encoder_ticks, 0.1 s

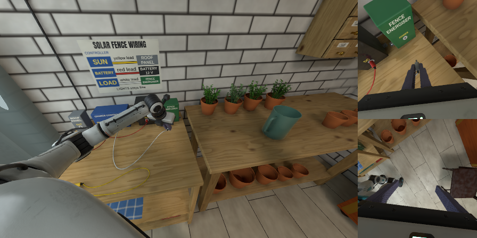R joints 115 -13 81 100 64 99 89, 340 -489 1122, 0 0 -100, 0 -100 0, 128. L joints 39 49 -34 98 43 -83 38, 575 363 877, 45 8 -89, 18 -98 1, 13. Torso joints 371. Base. Head 30 38. Camera 145 43 1353, 69 39 -61, 50 -87 0
3351,1906,2973,3183,2773,3172,3058,128,2487,2606,1661,3160,2542,1100,2483,13,371,0,0,2048,2388,2477

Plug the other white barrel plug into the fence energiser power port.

3351,1906,2973,3183,2773,3173,3058,128,2521,2553,1645,3117,2473,1060,2572,0,371,0,0,2048,2386,2477
